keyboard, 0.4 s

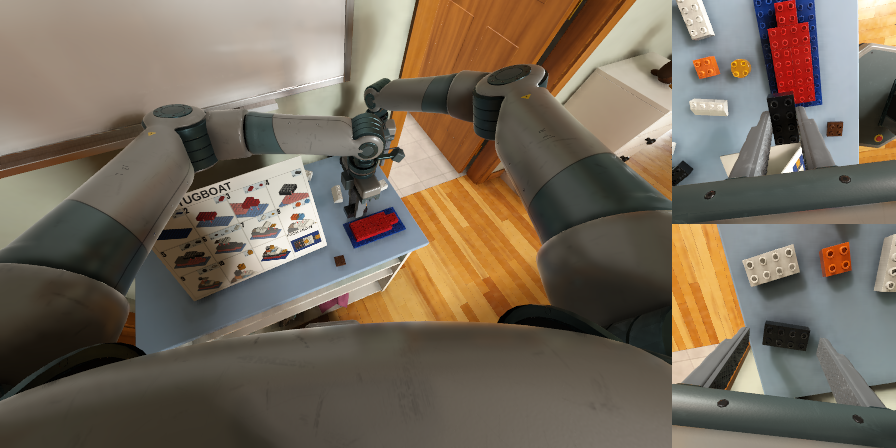R 122 670 638, 0 100 0, -100 0 -5, 88. L 58 595 385, -1 100 -1, 36 0 -93, 30. Base. Head -5 61. Camera 720, 0 87 49, 100 0 0

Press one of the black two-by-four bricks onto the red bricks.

L> d16 f47 s1 x30
